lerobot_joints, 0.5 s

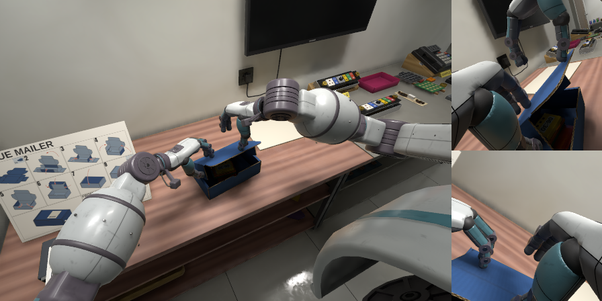R joints 73 22 -57 122 19 -94 62, 656 86 213, 15 13 -98, 98 13 16, 75, tips 22 10 153, 29 106 154, 6 105 154. L joints 49 61 -36 110 102 -37 -32, 653 200 134, 10 -47 -88, -60 67 -43, 55, tips 22 -21 153, 30 -96 155, 6 -96 155. Torso joints 465. Base. Camera 138 332 697, 67 -28 -69, -42 -91 -4
{"right_j1.pos": 72.9, "right_j2.pos": 22.0, "right_j3.pos": -57.5, "right_j4.pos": 121.5, "right_j5.pos": 18.8, "right_j6.pos": -94.2, "right_j7.pos": 61.6, "right_grip.pos": 63, "right_thumb_x.pos": 21.8, "right_thumb_y.pos": 10.1, "right_thumb_z.pos": 152.8, "right_index_x.pos": 29.4, "right_index_y.pos": 106.1, "right_index_z.pos": 154.4, "right_middle_x.pos": 5.8, "right_middle_y.pos": 105.4, "right_middle_z.pos": 154.4, "left_j1.pos": 48.6, "left_j2.pos": 60.5, "left_j3.pos": -35.6, "left_j4.pos": 109.9, "left_j5.pos": 102.2, "left_j6.pos": -37.4, "left_j7.pos": -32.2, "left_grip.pos": 46, "left_thumb_x.pos": 22.2, "left_thumb_y.pos": -20.5, "left_thumb_z.pos": 153.2, "left_index_x.pos": 30.2, "left_index_y.pos": -96.2, "left_index_z.pos": 154.6, "left_middle_x.pos": 5.7, "left_middle_y.pos": -96.0, "left_middle_z.pos": 154.8, "t1.pos": 465.3, "forward.pos": 0.0, "left.pos": 0.0, "turn_left.pos": 0.0}

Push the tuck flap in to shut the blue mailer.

{"right_j1.pos": 68.4, "right_j2.pos": 23.2, "right_j3.pos": -60.0, "right_j4.pos": 121.0, "right_j5.pos": 16.8, "right_j6.pos": -92.0, "right_j7.pos": 62.2, "right_grip.pos": 64, "right_thumb_x.pos": 21.6, "right_thumb_y.pos": 10.2, "right_thumb_z.pos": 153.8, "right_index_x.pos": 29.4, "right_index_y.pos": 105.9, "right_index_z.pos": 154.5, "right_middle_x.pos": 5.8, "right_middle_y.pos": 105.4, "right_middle_z.pos": 154.5, "left_j1.pos": 64.0, "left_j2.pos": 44.9, "left_j3.pos": -33.9, "left_j4.pos": 92.6, "left_j5.pos": 88.3, "left_j6.pos": -68.4, "left_j7.pos": -28.3, "left_grip.pos": 50, "left_thumb_x.pos": 21.6, "left_thumb_y.pos": -18.3, "left_thumb_z.pos": 153.2, "left_index_x.pos": 30.2, "left_index_y.pos": -98.2, "left_index_z.pos": 154.6, "left_middle_x.pos": 5.8, "left_middle_y.pos": -98.3, "left_middle_z.pos": 154.7, "t1.pos": 464.7, "forward.pos": -0.1, "left.pos": 0.1, "turn_left.pos": 0.0}
